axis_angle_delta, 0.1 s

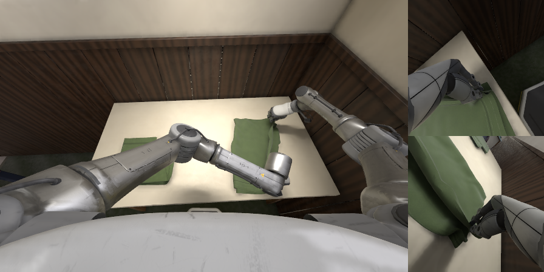R 694 -420 63, 29 -7 -96, 6 100 -6, 0, tips 18 46 134, 26 58 136, 6 53 136, -11 51 131. L 303 -309 52, -2 28 -96, -7 96 28, 0, tips 17 -42 135, 26 -54 136, 3 -51 135, -12 -51 131. Base. Camera 126 -4 763, 54 1 -84, 1 -100 0

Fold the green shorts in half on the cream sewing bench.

right position: -0.1 -0.1 -0.4; thumb: 0.2 1.7 -0.7; index: -0.3 -1.2 -0.5; middle: 0.0 -0.7 -0.4; ring: 0.0 0.0 0.1
left position: 0.0 0.0 -0.3; thumb: 0.5 -4.0 -2.1; index: -0.7 2.3 -1.1; middle: 0.3 1.0 -0.6; ring: 0.0 -0.1 0.0
base: 0.0 0.0 0.0
